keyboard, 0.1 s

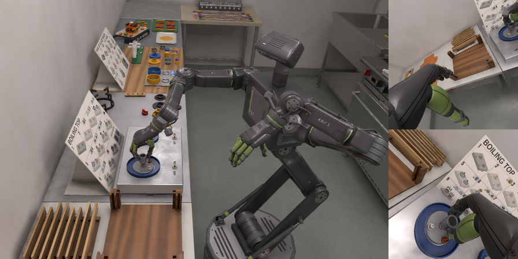R -165 936 1203, -3 100 0, -97 -3 -26, 24, tips 15 27 124, 24 66 125, 6 66 125, -10 43 56, -22 42 51. L 215 707 930, 0 100 0, 95 0 31, 96, tips 15 12 123, 21 -106 124, 4 -106 125, -13 -107 122, -28 -104 102. Base. Camera 1060, 3 55 83, 100 -5 0

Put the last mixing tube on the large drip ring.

R> f5 x15
